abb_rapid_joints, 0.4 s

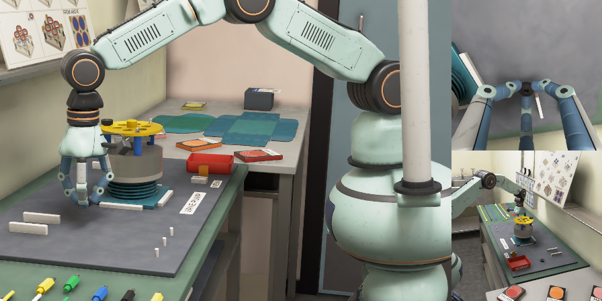R joints -31 49 64 -4 60 -15, 540 326 64, 0 0 -100, 68 73 0, 20, tips 0 -18 146, 15 8 146, -16 9 146. Torso joints 286. Base. Camera 67 1431 465, 17 -95 -24, -98 -18 3
MoveAbsJ [-30.5,49.2,64.3,-4.3,60.1,-14.6], vmax, fine, tool0;
g_MoveTo 20.0;
Set_thumb [0.0,-18.4,146.5];
Set_index [15.1,8.4,145.6];
Set_middle [-16.2,8.5,146.4];
Set_torso [285.9];
Set_base [0.0,0.0,0.0];

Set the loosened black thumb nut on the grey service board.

MoveAbsJ [-30.4,52.2,64.5,-4.4,57.0,-0.3], vmax, fine, tool0;
g_MoveTo 5.1;
Set_thumb [-1.0,-7.4,141.5];
Set_index [6.1,2.4,141.6];
Set_middle [-4.2,-0.5,139.4];
Set_base [-0.2,-0.2,0.0];
